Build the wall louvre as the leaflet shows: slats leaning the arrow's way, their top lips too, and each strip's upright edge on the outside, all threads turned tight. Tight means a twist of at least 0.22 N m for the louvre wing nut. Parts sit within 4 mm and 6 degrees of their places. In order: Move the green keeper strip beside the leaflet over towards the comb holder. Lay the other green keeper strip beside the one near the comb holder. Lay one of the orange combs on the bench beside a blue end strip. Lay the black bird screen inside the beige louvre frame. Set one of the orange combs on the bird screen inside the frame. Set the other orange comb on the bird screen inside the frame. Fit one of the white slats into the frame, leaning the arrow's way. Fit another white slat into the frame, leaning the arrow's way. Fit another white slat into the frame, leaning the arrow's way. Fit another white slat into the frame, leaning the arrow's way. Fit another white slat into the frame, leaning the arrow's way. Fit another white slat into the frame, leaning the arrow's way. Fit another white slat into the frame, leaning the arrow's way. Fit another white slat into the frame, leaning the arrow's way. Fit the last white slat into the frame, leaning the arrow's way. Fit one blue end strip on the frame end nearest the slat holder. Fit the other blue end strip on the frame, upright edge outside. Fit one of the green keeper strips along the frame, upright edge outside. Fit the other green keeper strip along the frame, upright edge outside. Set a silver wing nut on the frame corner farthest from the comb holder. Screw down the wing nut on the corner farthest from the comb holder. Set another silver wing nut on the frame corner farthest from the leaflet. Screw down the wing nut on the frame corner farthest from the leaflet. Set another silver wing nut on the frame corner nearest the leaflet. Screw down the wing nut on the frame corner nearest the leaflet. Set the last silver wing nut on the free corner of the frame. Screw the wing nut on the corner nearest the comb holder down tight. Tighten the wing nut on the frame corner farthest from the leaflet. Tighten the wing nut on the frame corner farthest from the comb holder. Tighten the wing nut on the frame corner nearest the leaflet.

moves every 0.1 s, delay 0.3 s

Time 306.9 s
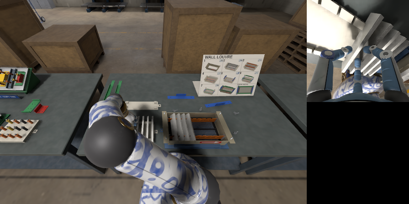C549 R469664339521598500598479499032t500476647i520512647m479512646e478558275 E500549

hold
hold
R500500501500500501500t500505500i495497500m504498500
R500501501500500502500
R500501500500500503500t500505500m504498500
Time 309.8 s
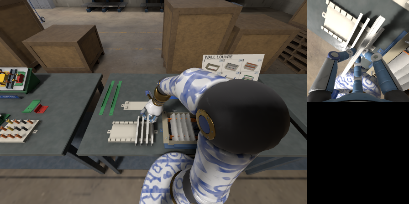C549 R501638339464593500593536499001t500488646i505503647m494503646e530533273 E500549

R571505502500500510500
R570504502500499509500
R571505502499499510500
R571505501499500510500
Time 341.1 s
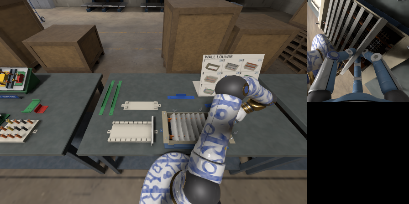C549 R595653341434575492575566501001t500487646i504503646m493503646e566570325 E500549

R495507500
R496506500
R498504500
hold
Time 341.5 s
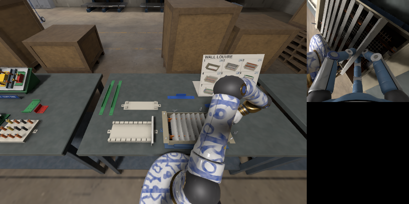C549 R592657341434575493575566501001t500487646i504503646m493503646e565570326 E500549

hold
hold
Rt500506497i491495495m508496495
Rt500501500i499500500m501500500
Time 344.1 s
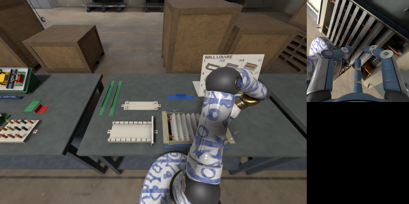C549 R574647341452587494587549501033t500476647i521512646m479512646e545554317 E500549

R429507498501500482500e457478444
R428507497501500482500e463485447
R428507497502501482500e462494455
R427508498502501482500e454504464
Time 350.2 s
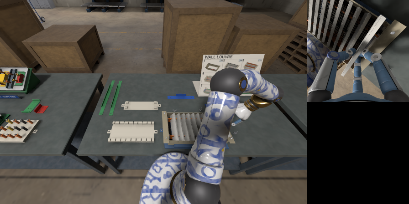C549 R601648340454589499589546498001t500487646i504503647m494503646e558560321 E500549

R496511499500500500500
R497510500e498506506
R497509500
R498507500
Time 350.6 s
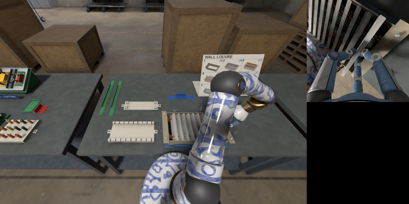C549 R599654341451587496587549497001t500487646i504503647m494503646e559564323 E500549

R499504500
hold
hold
hold
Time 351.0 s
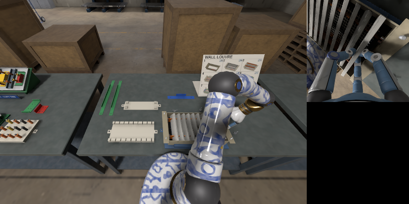C549 R599656341451587496587549497001t500487646i504502647m494503646e559566325 E500549

R500499499t500510495i486492490m513493491
R499499500t500502498i498499496m502499497
R499499500t500492500i511507499m490506500
R498499500t500489501i516509501m486509501
Rt500489501
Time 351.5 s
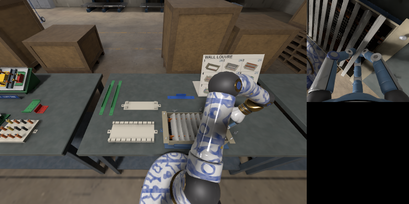C549 R599656341451587496587549497002t500487646i505503646m493503646e559565325 E500549

R499498500t500495500i509505501m490506501
R499498500t500499500m494503500
Rm496501500
R500497500
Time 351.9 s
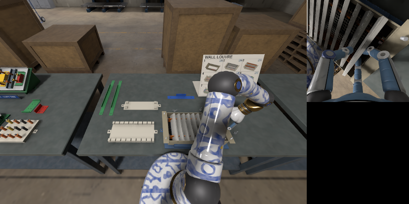C549 R598656341451587496587549497029t500476647i519511647m481512647e558565324 E500549

R503495500m499499500
R508492500i500499500
R512489501m501498500
R507489507502496499500m502498500
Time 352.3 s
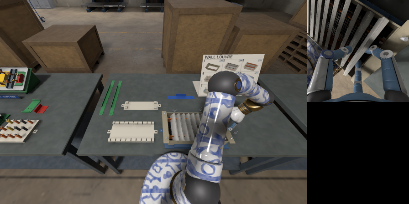C549 R598655341451587496587549497035t500476647i521513647m476514647e558565324 E500549

R499491515505492497500m503499500
R486494528508485495500
R476496539511478493500
R468496547513473491500
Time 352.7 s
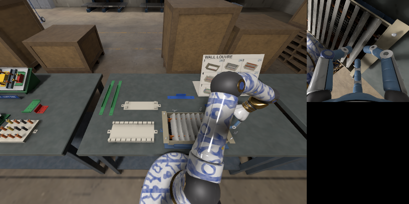C549 R601651344453588497588547504033t500476647i521512647m478512647e559564323 E500549

R465496552513469490500e468495502
R463496554513468490500e470500505
R463497555512467490500
R464497554510467490500
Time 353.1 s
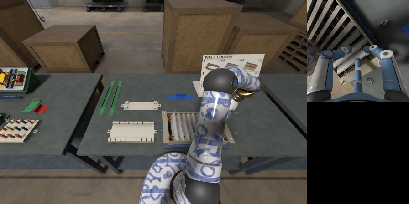C549 R591649361464593496585535539032t500476647i521512647m479512647e547561324 E500549

R464496554509467490500
R464497553507467489500
R464497552506467489500
R468498547505470491500
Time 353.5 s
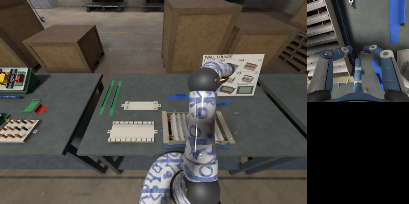C549 R576648385480598497557514581032t500476647i521512647m479512647e537564327 E500549

R475498538503476493500
R483499526502483495500
R489499516501490497500
R495499508501495498500
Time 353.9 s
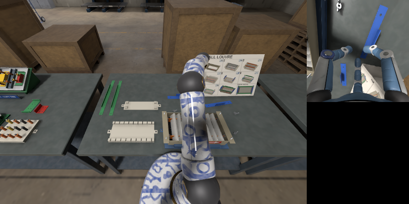C549 R561647408497600499511502599032t500476647i521512647m479512647e533574334 E500549

hold
hold
hold
R500513506t500503500i497499500m502498500
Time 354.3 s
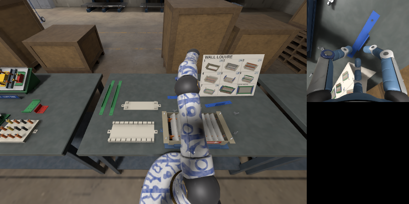C549 R558647412501600499501501600032t500476647i521512647m479512647e533578336 E500549

R500526511500500501500t500503499i496498499m504498499
R500533514t500509497i488494495m511493495
R500532513t500502499i497499499m503498499
R500528508t500505498i493496497m507496497e501521507
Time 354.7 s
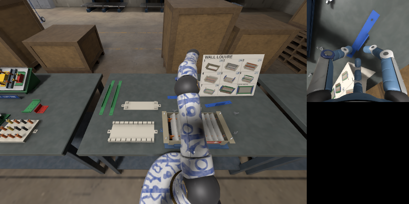C549 R558652415500600499501501600028t500478646i519511646m481511646e534582338 E500549

R500524503t500497502i505503503m495503503e497512503
R499519501t500497502e497508502
R500515500
R500508500
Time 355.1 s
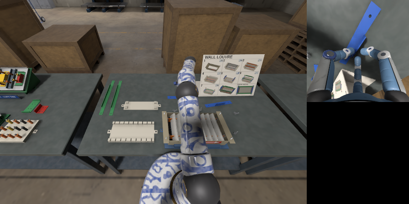C549 R558665418500600499501501600015t500483645i513508644m487507644e535591341 E500549

R500502500i501500500
hold
hold
Rt500505500i496497500m505497500
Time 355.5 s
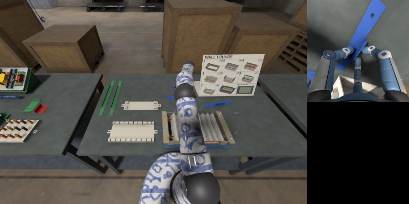C549 R557669419500600499501501600025t500479647i518511647m482510647e535593342 E500549

hold
Rt500505500i496498500m505497500
Rt500505500i495498500m505497500
Rt500505500i495498500m505497500
Rt500505500i495497500m505497500
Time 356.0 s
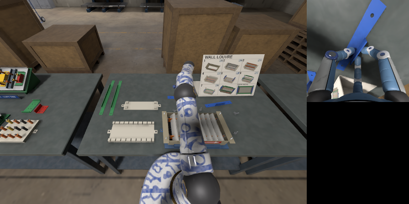C549 R557669419500600500501500600015t500485647i514508647m486508647e535593342 E500549

Rt500505500i495497500m506497500
Rt500501500i495497500m501499500
Rt500500499i495496499m500499499
Rt500507497i494496496m508495496
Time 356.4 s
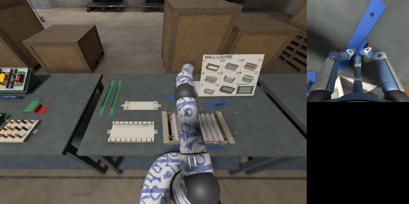C549 R557669419500600500501500600005t500489648i509506647m491506648e535593342 E500549

Rt500516492i484490488m519489488
Rt500523486i476485479m527484479
R501494500t500524485i473483477m527483477
R501482500i474484477m527483476
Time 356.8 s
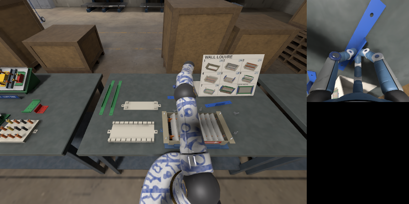C549 R557669419500600500501501600001t500490647i506505646m494505647e535593342 E500549

R500471499m527483477
R499466498
R499460497
R500452495
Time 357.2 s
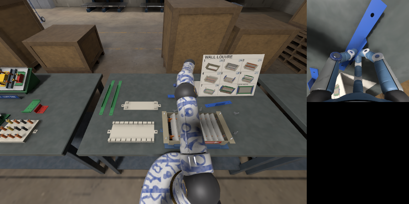C549 R558662419500600500501500600000t500491646i505504646m495504646e535590341 E500549

R495452485500494500500
R488460469500485500500
R481474454500478500500e467442461
R477491445500473500500e468446455
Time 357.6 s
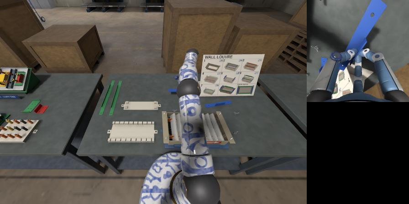C549 R557643415500600500498500600000t500491646i505504646m495504646e535580337 E500549

R475503442499469499500
R475506441499468499500
R475507441499468499500
R475506440499468499500
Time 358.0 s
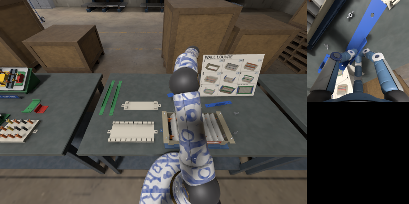C549 R548637394500600501460499592000t500491646i505504646m495504646e523556318 E500549

R474506441499468500500
R475506441499469500500
R475506441499469499500
R475506442499468499500
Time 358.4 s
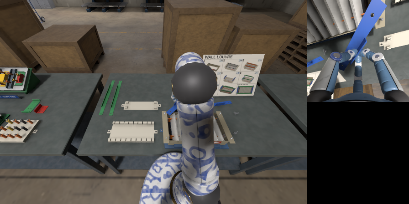C549 R537640368500600501423499563000t500491646i505504646m495504646e523541296 E500549

R476506446499470500500
R480505453499475500500
R485504464499481499500
R490503477499487500500
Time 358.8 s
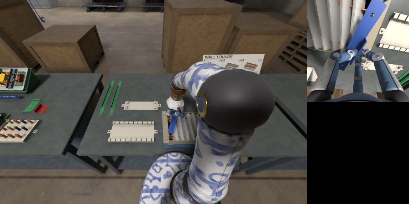C549 R525643341500600501402499518000t500491646i505504646m495504646e531534276 E500549

R494501487498493500500
hold
hold
hold
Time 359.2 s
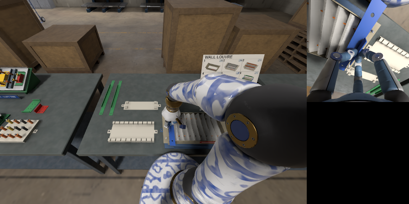C549 R521644332500600500400500501000t500491646i505504646m495504646e536532269 E500549

R494501507
R487501515500500499500
R484502518501500498500
R486502516501500498500
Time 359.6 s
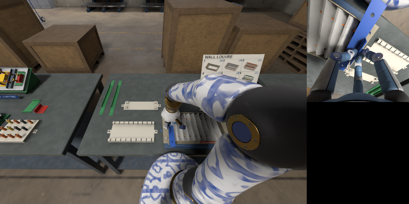C549 R519644334500600500400500502000t500491646i505504646m495504646e535533270 E500549

R491504510
R496505505
R499503502
hold
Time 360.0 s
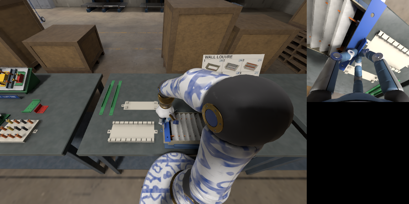C549 R515645340503600500400503501000t500491646i505504646m495504646e529534276 E500549

hold
R501500500
R501502500501500499500
R500503500
R499504500500500499500
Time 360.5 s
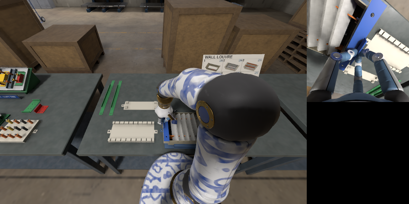C549 R514646340503600500400503501000t500491646i505504646m495504646e528534277 E500549

R500505500
R500505500
R500505499
R500505499
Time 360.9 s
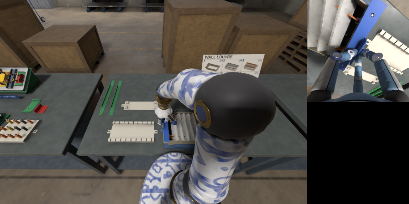C549 R514648340504600501400504501000t500491646i505504646m495504646e527534278 E500549

R500505500
R500504500
R501504500
R501505500
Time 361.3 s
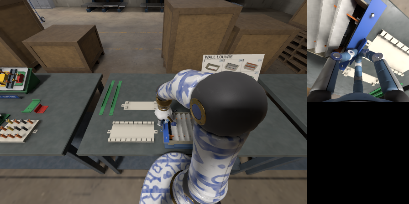C549 R514651340504600501400504501000t500491646i505504646m495504646e526535279 E500549

R500505500
hold
R500499500
hold
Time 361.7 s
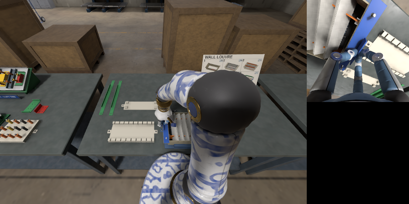C549 R514653340504600501400504501000t500491646i505504646m495504646e525535281 E500549

R500500500
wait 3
Rt500521487i477486481m524485480
Rt500510495i489493492m512493492
Rt500499500i500500501m500500501
Rt500499500i501500500m499500500
Rt500499500i501500500m499500500
Rt500499499i501500499m499500499
Rt500497499i503501499m497501499
Rt500490499i509505499m490505499
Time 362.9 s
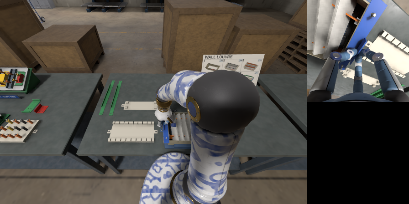C549 R514653340504600501400504501004t500488647i508506647m493506647e525535281 E500549

Rt500490500i512506500m487506500
Rt500494501i509504501m491504501
R500499500500501500500i504501501
R502492501500504500500
R505481503500507500500
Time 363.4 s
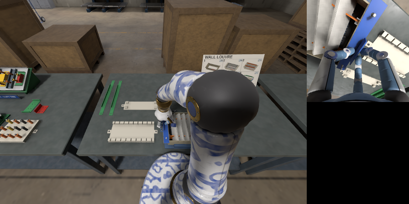C549 R514653340504600501400504501026t500479646i517511646m482511646e525535281 E500549

R513481508501517500500
R522488513501530501500
R528494518501541501500
R534496520501548501500
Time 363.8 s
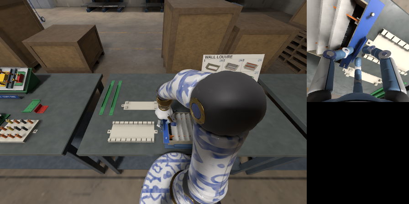C549 R516647341504600501401504510027t500479647i518510647m481511647e528534278 E500549

R536496521501551501500
R537496522501551500500
R537496522502552500500
R537496522502552500500e492508521
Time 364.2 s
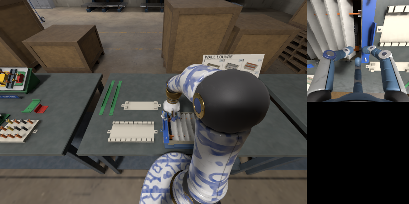C549 R529645349503600500427502568027t500479647i518510647m481511647e528536283 E500549

R537496522502552501500e490510524
R536496522501552501500
R537496521501551500500
R537496521501551500500
